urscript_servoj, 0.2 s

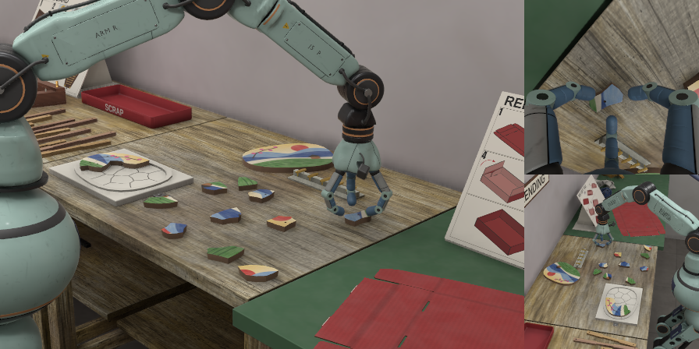R joints 26 55 68 4 51 -140, 550 -277 26, 0 0 -100, -37 93 0, 51, tips 0 -33 134, 29 17 134, -29 17 135. Torso joints 277. Base. Camera -548 -1307 660, 60 72 -35, 77 -64 1
servoj([0.4462, 0.9525, 1.1813, 0.0703, 0.8888, -2.4355])
rq_move(164)
set_thumb([0.000, -0.033, 0.134])
set_index([0.029, 0.017, 0.134])
set_middle([-0.029, 0.017, 0.135])
set_torso([0.277])
set_base([0.000, 0.000, 0.0000])

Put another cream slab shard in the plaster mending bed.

servoj([0.4443, 0.9596, 1.1812, 0.0705, 0.8810, -2.4334])
rq_move(179)
set_thumb([0.000, -0.028, 0.132])
set_index([0.025, 0.015, 0.132])
set_middle([-0.025, 0.015, 0.133])
